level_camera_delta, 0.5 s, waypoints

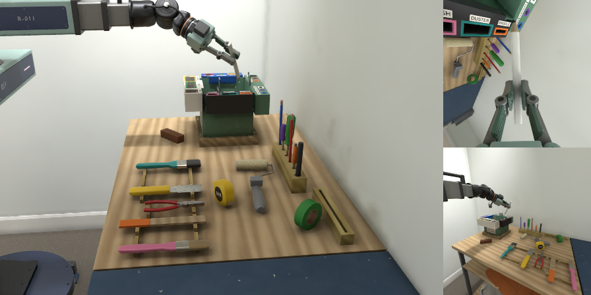R 30 267 1236, 82 49 -28, 55 -60 58, 12. Base. Camera 560, 0 41 91, 100 0 0

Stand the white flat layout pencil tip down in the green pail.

R560487573448447494488
